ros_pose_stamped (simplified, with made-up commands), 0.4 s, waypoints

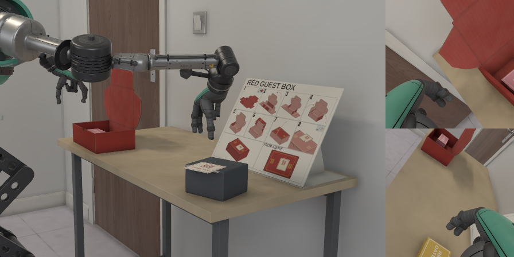R 502 -505 887, 0 0 -100, 26 97 0, 80, tips 15 -1 125, 24 95 126, 7 94 126, -10 40 66, -21 39 59. L 443 272 894, 1 -1 -100, -98 18 -1, 79, tips 15 0 124, 24 -94 125, 7 -94 125, -10 -40 66, -21 -39 59. Base. Camera -321 -1588 1146, 58 80 -18, 81 -59 1
right_pose: {position: {x: 0.5017, y: -0.5053, z: 0.8873}, orientation: {x: -0.132, y: -0.991, z: -0.001, w: 0.002}}
right_gripper: {position: 0.0804}
right_thumb: {thumb_x: 0.0146, thumb_y: -0.0010, thumb_z: 0.1248}
right_index: {index_x: 0.0241, index_y: 0.0946, index_z: 0.1256}
right_middle: {middle_x: 0.0066, middle_y: 0.0942, middle_z: 0.1258}
right_ring: {ring_x: -0.0095, ring_y: 0.0405, ring_z: 0.0658}
right_little: {little_x: -0.0212, little_y: 0.0388, little_z: 0.0594}
left_pose: {position: {x: 0.4435, y: 0.2724, z: 0.8936}, orientation: {x: 0.640, y: -0.768, z: 0.006, w: 0.001}}
left_gripper: {position: 0.0793}
left_thumb: {thumb_x: 0.0146, thumb_y: 0.0004, thumb_z: 0.1242}
left_index: {index_x: 0.0238, index_y: -0.0940, index_z: 0.1254}
left_middle: {middle_x: 0.0065, middle_y: -0.0938, middle_z: 0.1250}
left_ring: {ring_x: -0.0099, ring_y: -0.0402, ring_z: 0.0659}
left_little: {little_x: -0.0211, little_y: -0.0390, little_z: 0.0592}
base: {forward: 0.0000, left: 0.0000, turn_left: 0.000}

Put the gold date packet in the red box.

right_pose: {position: {x: 0.4998, y: -0.5028, z: 0.8904}, orientation: {x: -0.132, y: -0.991, z: 0.000, w: 0.002}}
right_gripper: {position: 0.0806}
right_thumb: {thumb_x: 0.0147, thumb_y: -0.0016, thumb_z: 0.1247}
right_index: {index_x: 0.0241, index_y: 0.0948, index_z: 0.1256}
right_middle: {middle_x: 0.0066, middle_y: 0.0944, middle_z: 0.1258}
right_ring: {ring_x: -0.0096, ring_y: 0.0402, ring_z: 0.0650}
right_little: {little_x: -0.0206, little_y: 0.0389, little_z: 0.0590}
left_pose: {position: {x: 0.4416, y: 0.2745, z: 0.8941}, orientation: {x: 0.640, y: -0.768, z: 0.007, w: 0.000}}
left_gripper: {position: 0.0794}
left_thumb: {thumb_x: 0.0147, thumb_y: 0.0003, thumb_z: 0.1242}
left_index: {index_x: 0.0238, index_y: -0.0942, index_z: 0.1253}
left_middle: {middle_x: 0.0065, middle_y: -0.0940, middle_z: 0.1250}
left_ring: {ring_x: -0.0100, ring_y: -0.0400, ring_z: 0.0653}
left_little: {little_x: -0.0207, little_y: -0.0390, little_z: 0.0592}
base: {forward: 0.0208, left: -0.0218, turn_left: -0.001}
